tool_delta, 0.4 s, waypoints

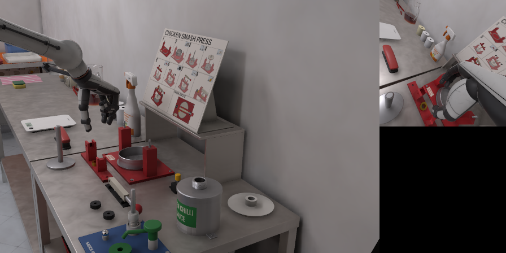R -310 449 1326, 1 100 1, 49 -1 87, 71, tips 21 21 177, 34 114 178, 9 113 178, -14 57 94, -30 55 84. Base. Camera 615, 1 33 95, 100 -2 0

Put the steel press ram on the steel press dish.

R577455486501501500470t500514500i500484500m500485500r500500500l500500500
